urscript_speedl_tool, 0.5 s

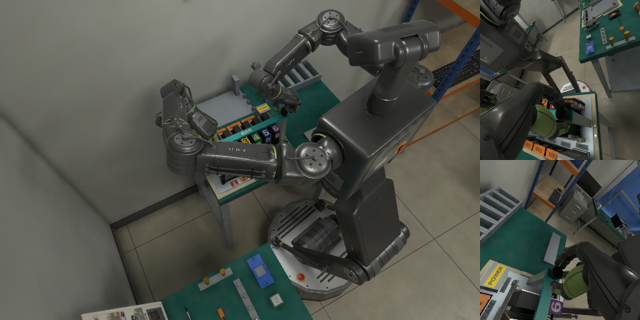R 144 967 814, 0 100 -1, 95 0 32, 33, tips 14 23 124, 24 70 125, 6 70 126, -10 40 66, -21 40 58. L -144 968 664, 1 100 0, -85 1 52, 32, tips 15 -23 124, 24 -70 125, 6 -70 125, -10 -41 65, -22 -40 59. Base. Camera 1136, -2 85 53, 100 2 0

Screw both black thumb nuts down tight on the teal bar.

speedl(in_tool([0.001, 0.000, -0.002, 0.02, 0.01, -2.08]), a=5) # right
rq_move(196) # right
set_thumb([0.003, 0.011, 0.000]) # right
set_index([0.000, -0.010, 0.000]) # right
set_middle([0.000, -0.012, 0.000]) # right
set_ring([0.000, 0.000, 0.000]) # right
set_little([-0.001, -0.002, 0.001]) # right
speedl(in_tool([-0.003, -0.001, 0.001, 0.00, -0.01, -2.08]), a=5) # left
rq_move(195) # left
set_thumb([0.000, -0.010, 0.000]) # left
set_index([0.000, 0.010, 0.000]) # left
set_middle([0.000, 0.010, 0.000]) # left
set_ring([0.000, 0.001, 0.002]) # left
set_little([0.000, 0.002, 0.001]) # left
set_base([0.000, 0.000, 0.000])
